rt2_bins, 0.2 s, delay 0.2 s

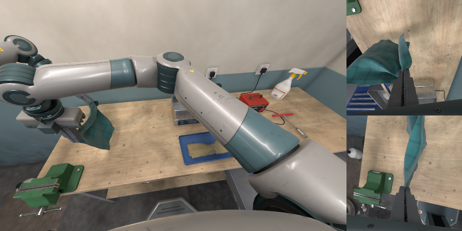R 415 333 1186, 10 20 -97, 1 -98 -20, 2. L 623 341 1205, -12 -49 -86, 99 -3 -12, 2. Base. Head -8 48. Camera 134 -7 1581, 66 -10 -75, -14 -99 0

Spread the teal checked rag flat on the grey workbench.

0 128 128 128 128 128 128 246 129 128 128 114 129 129 249 128 128 128 128 128
